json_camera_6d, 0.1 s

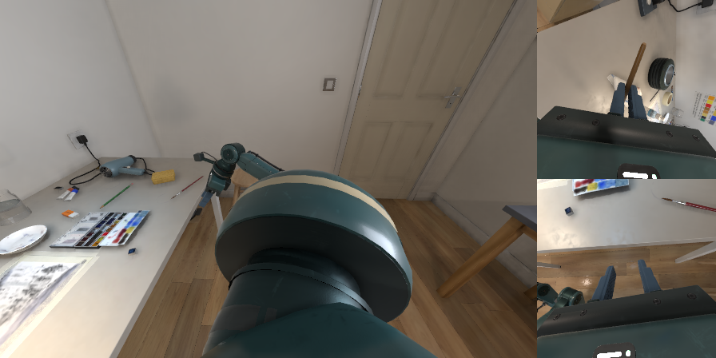R -228 71 637, -57 72 38, -13 -54 83, 40. L -459 485 -124, -68 47 57, -51 -85 10, 8. Base. Head -74 33. Camera 485, 0 -84 -55
{"right": {"position": [-0.228, 0.071, 0.637], "rotation": [-0.808, -0.425, -0.409, -0.134, -0.543, 0.829], "gripper": 0.040}, "left": {"position": [-0.459, 0.485, -0.124], "rotation": [-0.529, 0.224, -0.819, -0.512, -0.854, 0.097], "gripper": 0.008}, "base": [0.000, 0.000, 0.000], "head": [-1.296, 0.579]}

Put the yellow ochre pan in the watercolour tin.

{"right": {"position": [-0.228, 0.071, 0.637], "rotation": [-0.808, -0.425, -0.409, -0.134, -0.542, 0.829], "gripper": 0.040}, "left": {"position": [-0.459, 0.485, -0.124], "rotation": [-0.528, 0.224, -0.819, -0.512, -0.853, 0.097], "gripper": 0.000}, "base": [-0.010, -0.021, 0.050], "head": [-1.296, 0.579]}
